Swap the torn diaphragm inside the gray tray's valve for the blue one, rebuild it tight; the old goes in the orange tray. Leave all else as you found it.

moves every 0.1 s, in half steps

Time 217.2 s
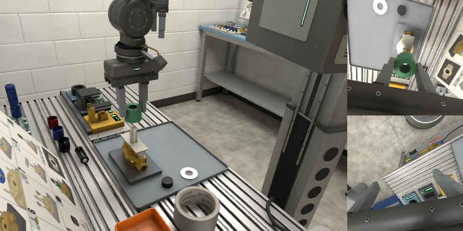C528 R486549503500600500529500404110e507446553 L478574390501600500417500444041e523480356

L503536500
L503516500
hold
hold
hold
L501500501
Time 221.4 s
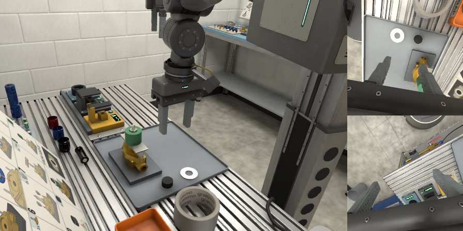C528 R487548503500600500529500404110e507446553 L506581385499600500417499445057e531482338

L562588491
L548598491
L532602494
L521592494e497570503
L508570497e496550507
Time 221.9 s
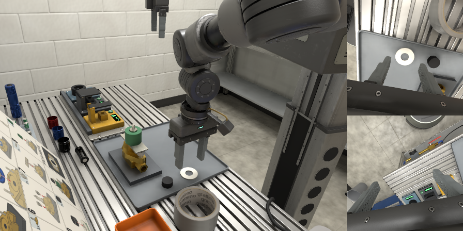C528 R486548503500600500529500404110e507446553 L515604383500600500417500445057e531500335

L503542500
L501520501
hold
hold
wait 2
L500510500
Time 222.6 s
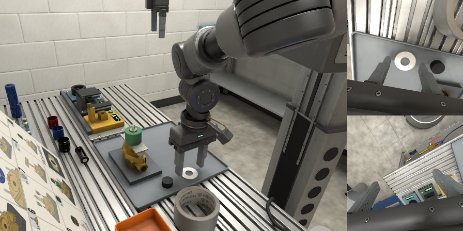C528 R487548503500600500529500404110e507446553 L516608383500600500417500445057e531504335

L500518500
L500522500
L499514499
L500508500
hold
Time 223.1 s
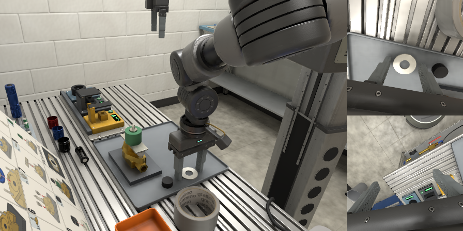C528 R486548503500600500529500404110e507446553 L515611383500600500417500445057e531507336

hold
L500500500500500500484
hold
hold
hold
